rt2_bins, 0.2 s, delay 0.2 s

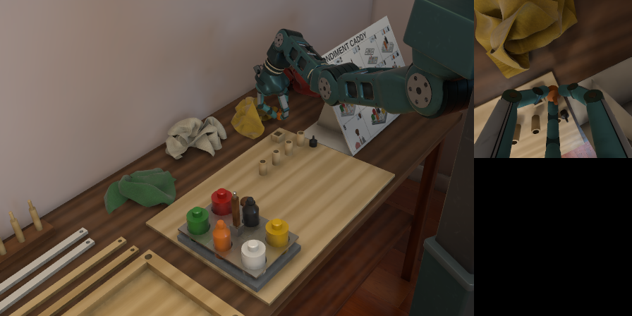R 683 27 76, -1 -21 -98, -44 -88 19, 18, tips 0 -16 151, 16 9 152, -15 8 151. Base. Camera -532 614 887, 76 -28 -59, -37 -93 -5

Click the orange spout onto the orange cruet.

0 128 128 140 128 128 128 250 128 128 128 128 128 128 128 128 128 128 128 128
